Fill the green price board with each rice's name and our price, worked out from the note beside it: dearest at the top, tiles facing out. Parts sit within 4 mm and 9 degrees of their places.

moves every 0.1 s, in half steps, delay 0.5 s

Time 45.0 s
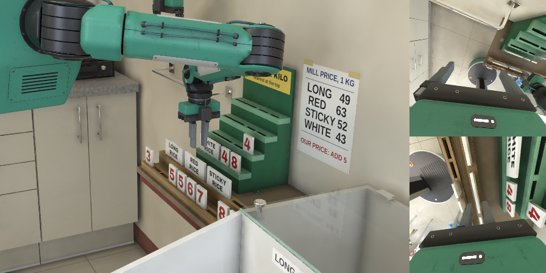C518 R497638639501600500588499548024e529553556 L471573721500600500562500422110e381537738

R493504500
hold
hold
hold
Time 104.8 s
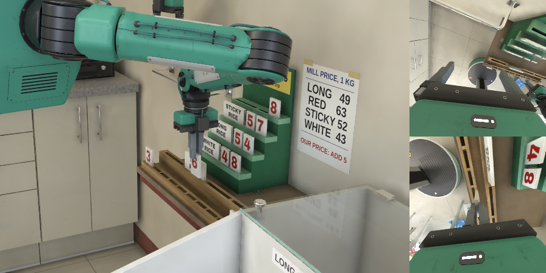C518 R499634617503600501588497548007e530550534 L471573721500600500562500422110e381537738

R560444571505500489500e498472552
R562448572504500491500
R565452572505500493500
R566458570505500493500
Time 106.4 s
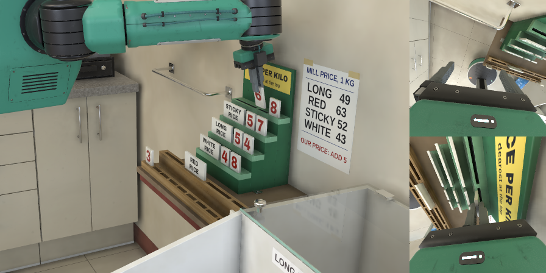C518 R542600665519597511586478547007e528536566 L471573721500600500562500422110e381537738

hold
R506504502
R513510506
R508512506
R502510501
R498512499
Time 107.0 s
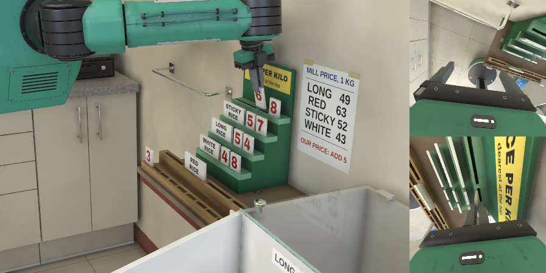C518 R542600665520597511585477547007e528536566 L471573721500600500562500422110e381537738

R498514499
R498510499
hold
hold
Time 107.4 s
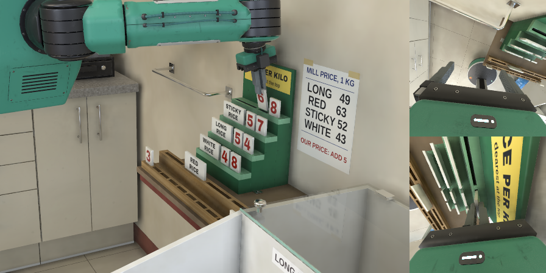C518 R544602666519597511586478547007e528538567 L471573721500600500562500422110e381537738

hold
R498498496500500500507
hold
hold
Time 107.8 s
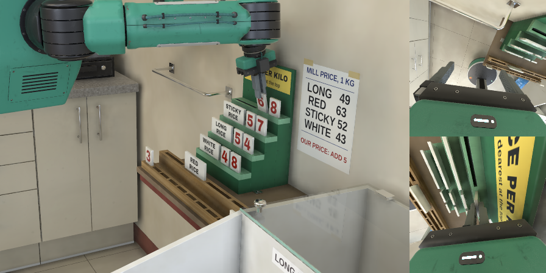C518 R545605666520597511585477547007e528539568 L471573721500600500562500422110e381537738

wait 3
R500498500501500498500
R506500502506500492500
R508502503506500487500
R508502503507500486500e500498500
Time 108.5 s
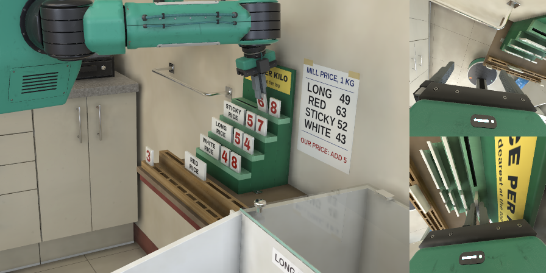C518 R545605666520597511585477547014e528539567 L471573721500600500562500422110e381537738

R507502505508500489500e499496504
R505502503507500490500
R504500501503500492500
hold
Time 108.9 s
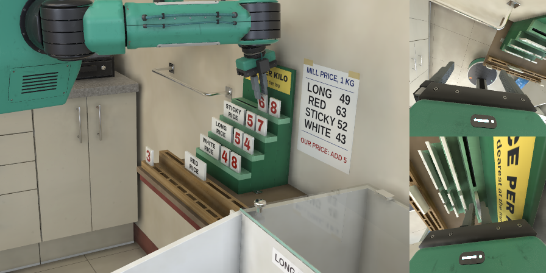C518 R545605667522597513585474546014e528539567 L471573721500600500562500422110e381537738

R498498499
hold
hold
hold
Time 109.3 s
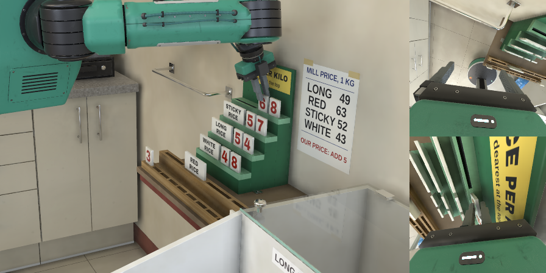C518 R547606668531593518582464545014e528538566 L471574721500600500562500422110e381537738

hold
R498476496500500500510
R492460494
R467482482500500503500
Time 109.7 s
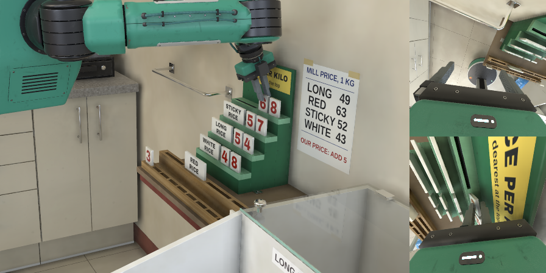C518 R548606668533593518581463545014e528538566 L471573721500600500562500422110e381537738

R442518467498500506500
R433540460493500510500
R430548461491500516500
R430554461490502518500
